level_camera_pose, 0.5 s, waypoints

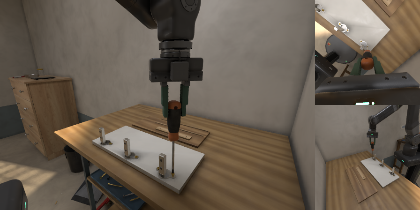R 38 112 327, 0 100 0, 99 0 14, 31. Base. Camera 1120, 0 28 96, 100 1 0
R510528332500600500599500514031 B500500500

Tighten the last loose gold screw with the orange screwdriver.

R510529331500600500548500412023
